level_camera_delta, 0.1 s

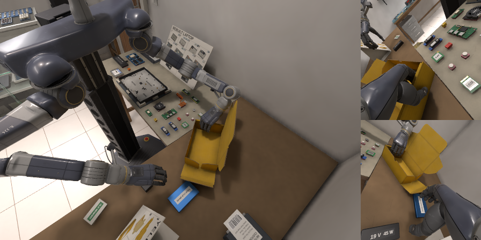R -125 679 246, 17 98 4, 96 -18 22, 74, tips 15 2 124, 21 91 125, 4 91 125, -13 93 122, -27 90 109. L 132 768 568, 0 100 0, 86 0 51, 1, tips 22 -42 122, 18 -64 125, 4 -54 123, -13 -53 120, -27 -61 109. Base. Camera 805, -1 78 62, 100 2 0

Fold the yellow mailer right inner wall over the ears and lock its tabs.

R500500500500500500501t500500500i500500500m500500500r500500500l498503499 L500503500500502500499t486479489i502519493m500499501r500500500l500500501 B500500500
